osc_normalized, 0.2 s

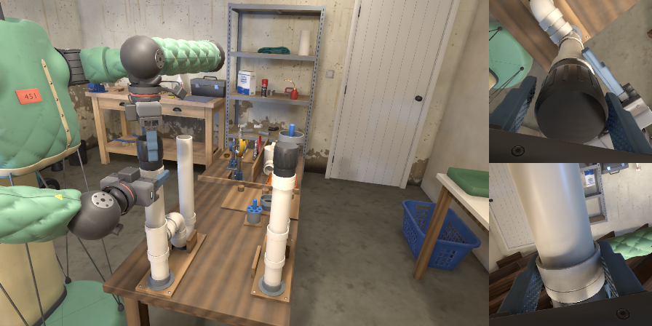R 620 -192 355, 4 100 -3, -100 4 0, 56. L 620 -195 417, 0 0 -100, 59 -81 0, 70. Base. Camera 946 -785 655, -15 91 -38, 98 18 5

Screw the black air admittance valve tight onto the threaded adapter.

[0.000, 0.000, 0.000, 0.000, 0.000, 0.000, 0.15, 0.002, 0.001, 0.001, 0.002, -0.006, 0.002, 0.46, 0.000, 0.000, 0.000]
